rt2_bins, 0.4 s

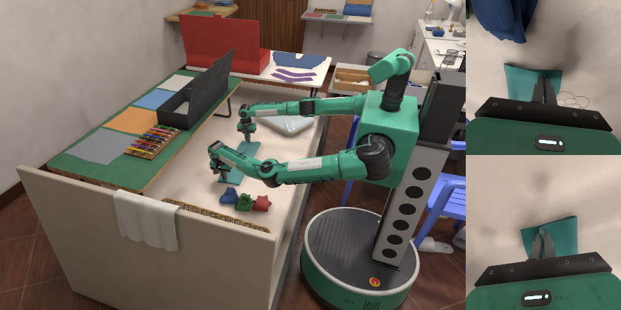R 768 -333 32, -10 -5 -99, -99 -3 10, 5. L 753 60 30, -9 -21 -97, 99 4 -10, 4. Base. Camera 160 1330 1150, 32 -75 -57, -92 -39 0

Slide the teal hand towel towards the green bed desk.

0 127 128 128 128 128 128 243 128 128 128 128 128 128 247 128 128 128
